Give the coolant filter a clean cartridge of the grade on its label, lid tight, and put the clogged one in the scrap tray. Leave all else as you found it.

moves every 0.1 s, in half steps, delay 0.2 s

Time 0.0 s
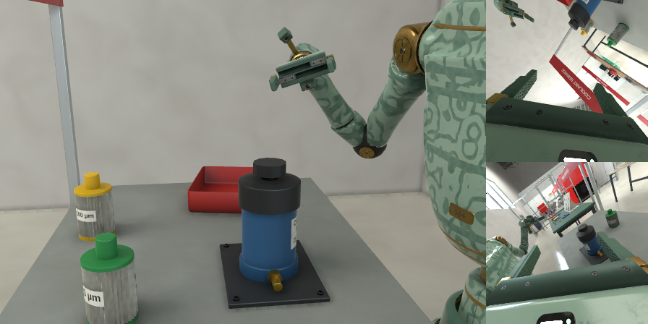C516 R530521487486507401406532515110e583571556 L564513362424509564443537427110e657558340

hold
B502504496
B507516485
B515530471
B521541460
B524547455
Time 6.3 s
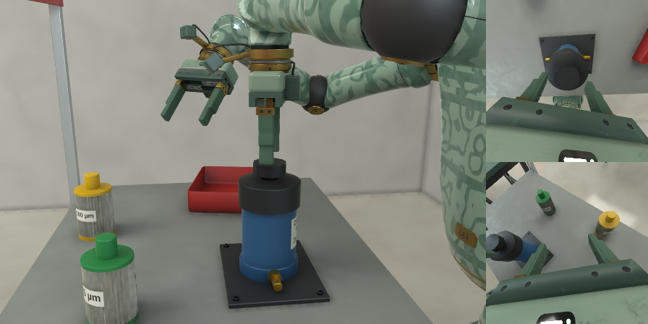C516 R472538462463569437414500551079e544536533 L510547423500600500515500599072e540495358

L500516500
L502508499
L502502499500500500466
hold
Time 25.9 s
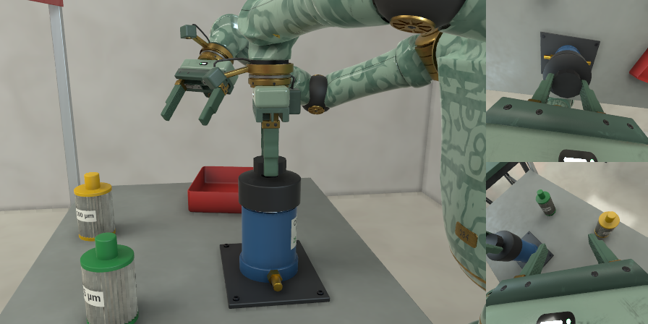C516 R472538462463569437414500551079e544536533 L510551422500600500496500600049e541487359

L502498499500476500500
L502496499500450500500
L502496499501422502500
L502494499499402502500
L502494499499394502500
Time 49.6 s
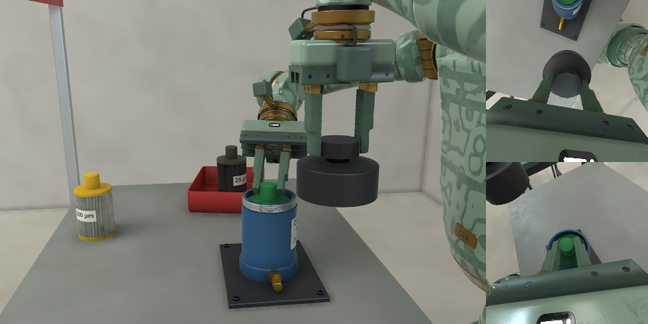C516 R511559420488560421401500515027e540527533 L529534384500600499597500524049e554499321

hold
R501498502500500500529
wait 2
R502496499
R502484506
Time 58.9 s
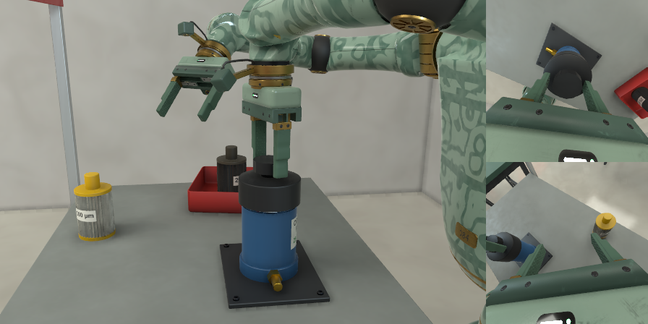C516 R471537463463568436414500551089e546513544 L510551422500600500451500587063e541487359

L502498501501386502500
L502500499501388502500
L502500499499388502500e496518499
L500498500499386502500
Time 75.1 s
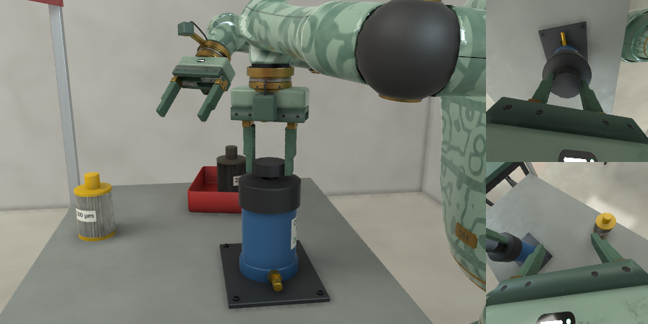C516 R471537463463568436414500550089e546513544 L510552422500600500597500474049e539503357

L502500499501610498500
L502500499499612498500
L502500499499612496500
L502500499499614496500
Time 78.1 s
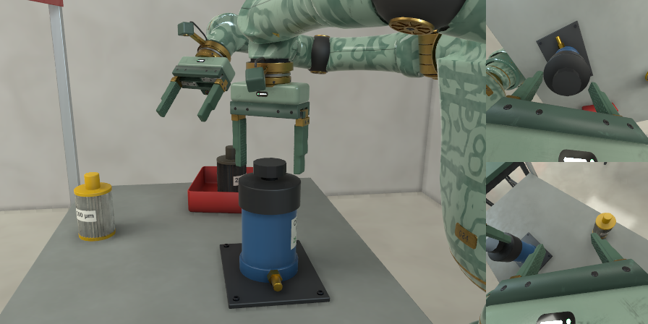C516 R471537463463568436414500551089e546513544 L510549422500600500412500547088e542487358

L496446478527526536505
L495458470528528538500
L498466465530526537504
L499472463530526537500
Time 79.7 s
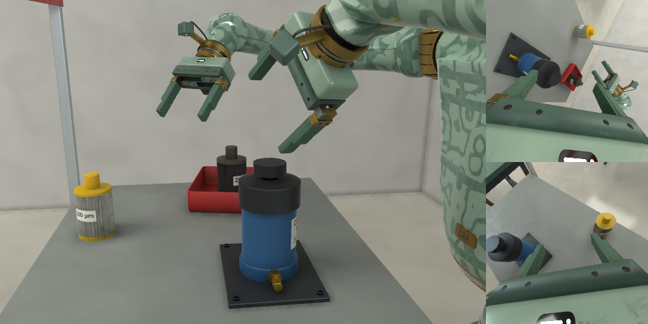C516 R471537463463568436414500551089e546513544 L509525404452566558467425558107e566498309

hold
hold
hold
hold
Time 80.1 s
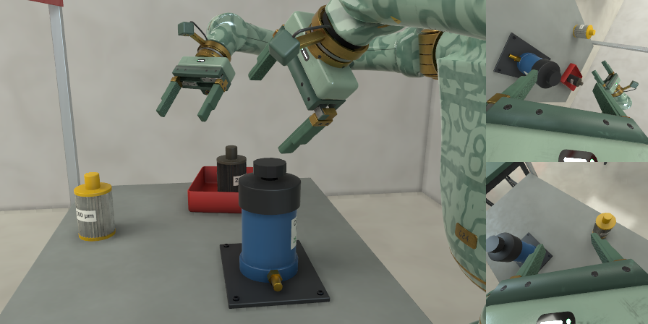C516 R471537463463568436414500551089e546513544 L509525404452566558467425558107e566498309

hold
hold
hold
hold
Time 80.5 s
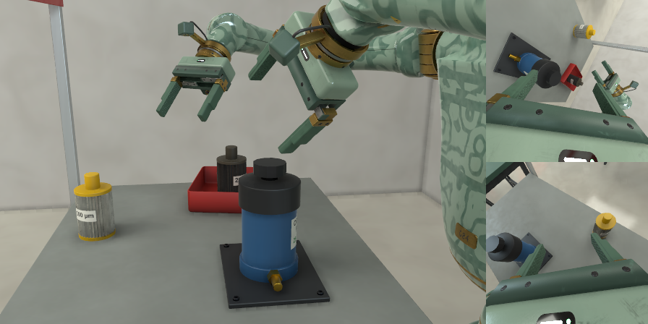C516 R471537463463568436414500551089e546513544 L509525404452566558467425558107e566498309

done
